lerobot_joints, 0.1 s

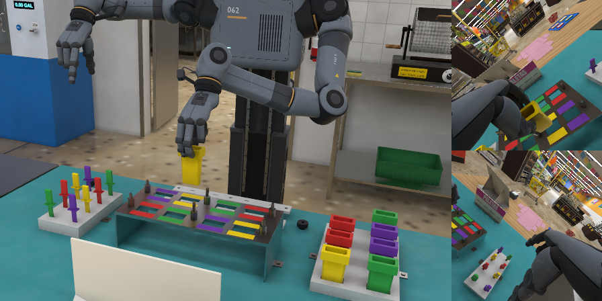R joints -33 83 35 134 70 -64 35, 463 -393 370, 0 0 -100, 100 0 0, 71, tips 17 -13 122, 29 105 124, 6 44 75, -13 40 67. L joints 37 12 -51 102 5 -92 59, 547 -59 236, 0 1 -100, -100 8 0, 27, tips 17 -27 123, 26 -70 124, 6 -70 124, -14 -42 57. Torso joints 840. Base. Camera 1538 261 622, -91 -22 -35, -25 97 4
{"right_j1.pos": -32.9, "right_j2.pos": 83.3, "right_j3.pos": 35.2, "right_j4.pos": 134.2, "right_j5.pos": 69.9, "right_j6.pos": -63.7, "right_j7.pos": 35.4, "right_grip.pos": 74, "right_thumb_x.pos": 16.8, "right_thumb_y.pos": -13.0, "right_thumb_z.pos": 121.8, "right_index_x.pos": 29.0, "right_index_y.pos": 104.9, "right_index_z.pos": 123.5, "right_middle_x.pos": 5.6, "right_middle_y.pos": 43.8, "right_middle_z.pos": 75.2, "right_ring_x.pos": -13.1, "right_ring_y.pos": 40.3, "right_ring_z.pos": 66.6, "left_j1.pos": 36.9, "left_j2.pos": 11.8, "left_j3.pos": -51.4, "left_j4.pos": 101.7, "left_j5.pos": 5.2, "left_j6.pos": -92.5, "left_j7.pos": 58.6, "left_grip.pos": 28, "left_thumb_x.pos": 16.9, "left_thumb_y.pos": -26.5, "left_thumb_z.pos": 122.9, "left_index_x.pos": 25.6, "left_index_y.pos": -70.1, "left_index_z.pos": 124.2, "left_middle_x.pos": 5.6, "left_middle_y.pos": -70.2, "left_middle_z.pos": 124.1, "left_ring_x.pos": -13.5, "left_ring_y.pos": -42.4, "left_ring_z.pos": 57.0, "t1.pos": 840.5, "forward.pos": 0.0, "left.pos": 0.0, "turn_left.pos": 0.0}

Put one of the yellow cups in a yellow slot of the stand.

{"right_j1.pos": -32.9, "right_j2.pos": 83.3, "right_j3.pos": 35.2, "right_j4.pos": 134.3, "right_j5.pos": 70.0, "right_j6.pos": -63.8, "right_j7.pos": 35.4, "right_grip.pos": 74, "right_thumb_x.pos": 16.8, "right_thumb_y.pos": -12.7, "right_thumb_z.pos": 121.9, "right_index_x.pos": 29.1, "right_index_y.pos": 105.0, "right_index_z.pos": 123.5, "right_middle_x.pos": 5.6, "right_middle_y.pos": 43.6, "right_middle_z.pos": 75.7, "right_ring_x.pos": -13.0, "right_ring_y.pos": 40.3, "right_ring_z.pos": 66.4, "left_j1.pos": 36.9, "left_j2.pos": 12.8, "left_j3.pos": -53.8, "left_j4.pos": 100.1, "left_j5.pos": 5.5, "left_j6.pos": -89.3, "left_j7.pos": 60.9, "left_grip.pos": 13, "left_thumb_x.pos": 18.1, "left_thumb_y.pos": -39.9, "left_thumb_z.pos": 119.4, "left_index_x.pos": 24.7, "left_index_y.pos": -62.8, "left_index_z.pos": 122.6, "left_middle_x.pos": 5.6, "left_middle_y.pos": -63.7, "left_middle_z.pos": 121.9, "left_ring_x.pos": -13.3, "left_ring_y.pos": -41.6, "left_ring_z.pos": 57.4, "t1.pos": 840.3, "forward.pos": 0.0, "left.pos": 0.0, "turn_left.pos": 0.0}
